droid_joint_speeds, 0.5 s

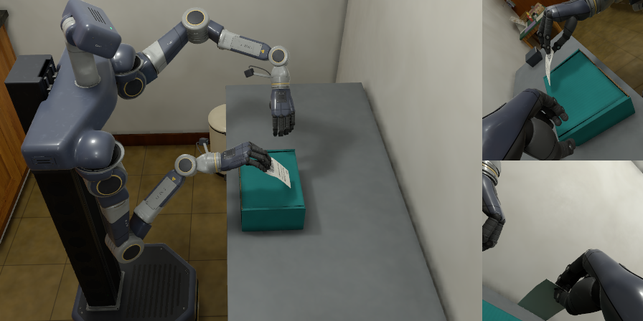R joints -27 5 -9 118 -59 -43 47, 517 -49 1021, 86 1 -51, 51 0 86, 0, tips 15 41 124, 21 52 125, 4 52 125, -13 51 121, -28 49 109. L joints 35 106 -109 60 -31 70 104, 566 149 984, 1 0 -100, -2 100 0, 29, tips 15 -25 124, 21 -69 126, 4 -69 125, -12 -69 121, -27 -72 109. Torso joints 532. Base. Camera 415 -1113 2044, 2 72 -69, 100 -3 0

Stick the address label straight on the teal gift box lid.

[-0.14, -0.07, -0.13, -0.28, -0.84, 0.00, 0.79, 1.00, 0.000, 0.000, 0.000, 0.000, 0.000, 0.000, 0.000, 0.000, 0.000, 0.000, 0.000, 0.000, 0.000, 0.000, 0.000, 0.00, 0.00, 0.00, 0.00, 0.00, 0.00, 0.00, 0.69, 0.000, 0.000, 0.000, 0.000, 0.000, 0.000, 0.000, 0.000, 0.000, 0.000, 0.000, 0.000, 0.000, 0.000, 0.000, 0.000, 0.000, 0.000, 0.000]
